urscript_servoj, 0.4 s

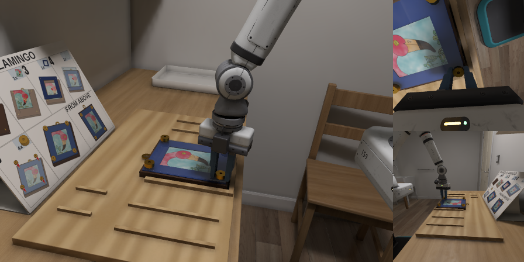R joints -4 38 120 -1 22 111, 509 27 54, 0 0 -100, -96 29 0, 24. Torso joints 542. Camera 543 618 444, 5 -90 -44, -99 -9 8
servoj([-0.0614, 0.6581, 2.0959, -0.0091, 0.3866, 1.9393])
rq_move(200)
set_torso([0.542])

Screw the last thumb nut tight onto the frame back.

servoj([-0.0631, 0.6543, 2.1039, -0.0236, 0.3746, 2.8944])
rq_move(221)
